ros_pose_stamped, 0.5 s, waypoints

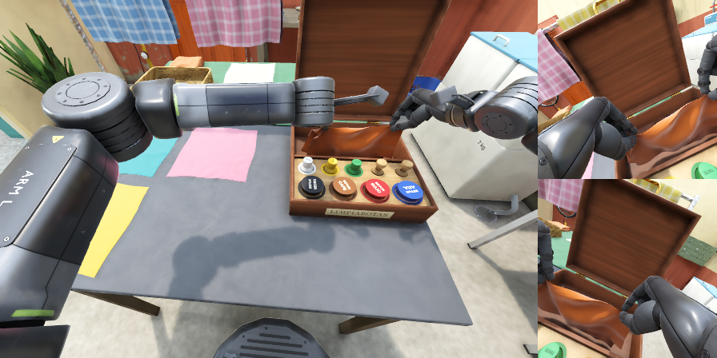R 614 -272 963, 29 28 -91, 95 1 31, 0, tips 15 40 123, 17 55 125, 7 45 62, -10 43 56, -22 42 51. L 614 -97 961, 31 -25 -92, -95 -1 -31, 0, tips 16 -34 123, 24 -46 124, 4 -44 122, -10 -43 56, -22 -41 51. Base. Head 5 42. Camera 144 5 1283, 64 7 -77, 9 -100 -1
right_pose: {position: {x: 0.6143, y: -0.2724, z: 0.9634}, orientation: {x: 0.672, y: 0.710, z: 0.209, w: 0.010}}
right_gripper: {position: 0.0000}
right_thumb: {thumb_x: 0.0155, thumb_y: 0.0396, thumb_z: 0.1234}
right_index: {index_x: 0.0167, index_y: 0.0545, index_z: 0.1246}
right_middle: {middle_x: 0.0065, middle_y: 0.0453, middle_z: 0.0623}
right_ring: {ring_x: -0.0100, ring_y: 0.0435, ring_z: 0.0559}
right_little: {little_x: -0.0220, little_y: 0.0421, little_z: 0.0509}
left_pose: {position: {x: 0.6136, y: -0.0969, z: 0.9613}, orientation: {x: -0.682, y: 0.703, z: -0.200, w: 0.024}}
left_gripper: {position: 0.0000}
left_thumb: {thumb_x: 0.0156, thumb_y: -0.0341, thumb_z: 0.1233}
left_index: {index_x: 0.0238, index_y: -0.0456, index_z: 0.1241}
left_middle: {middle_x: 0.0037, middle_y: -0.0436, middle_z: 0.1223}
left_ring: {ring_x: -0.0098, ring_y: -0.0428, ring_z: 0.0558}
left_little: {little_x: -0.0217, little_y: -0.0414, little_z: 0.0511}
base: {forward: 0.0000, left: 0.0000, turn_left: 0.000}
head: {pan: 0.086, tilt: 0.735}

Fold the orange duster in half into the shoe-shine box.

right_pose: {position: {x: 0.6186, y: -0.2710, z: 0.9390}, orientation: {x: 0.671, y: 0.710, z: 0.214, w: 0.018}}
right_thumb: {thumb_x: 0.0175, thumb_y: 0.0564, thumb_z: 0.1169}
right_index: {index_x: 0.0195, index_y: 0.0378, index_z: 0.1173}
right_middle: {middle_x: 0.0065, middle_y: 0.0453, middle_z: 0.0624}
right_ring: {ring_x: -0.0101, ring_y: 0.0428, ring_z: 0.0552}
right_little: {little_x: -0.0216, little_y: 0.0421, little_z: 0.0511}
left_pose: {position: {x: 0.6170, y: -0.0984, z: 0.9368}, orientation: {x: -0.679, y: 0.704, z: -0.206, w: 0.026}}
left_thumb: {thumb_x: 0.0180, thumb_y: -0.0564, thumb_z: 0.1143}
left_index: {index_x: 0.0194, index_y: -0.0353, index_z: 0.1196}
left_middle: {middle_x: 0.0052, middle_y: -0.0379, middle_z: 0.1190}
left_ring: {ring_x: -0.0102, ring_y: -0.0426, ring_z: 0.0559}
left_little: {little_x: -0.0211, little_y: -0.0406, little_z: 0.0514}
